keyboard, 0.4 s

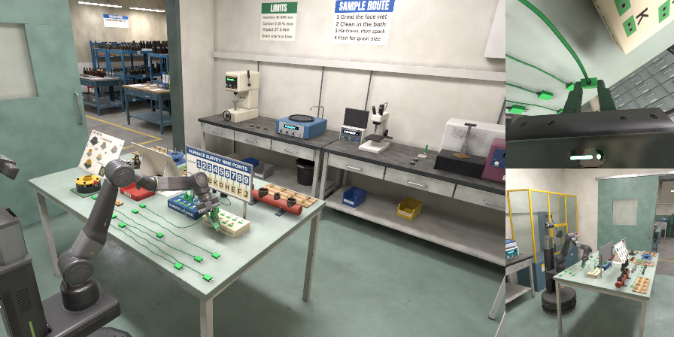R -151 839 1399, 40 86 -32, 89 -28 36, 24. Base. Camera 948, 1 36 93, 100 -4 0

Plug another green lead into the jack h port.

> a2 r21 w32 i19 e13 j2 x24
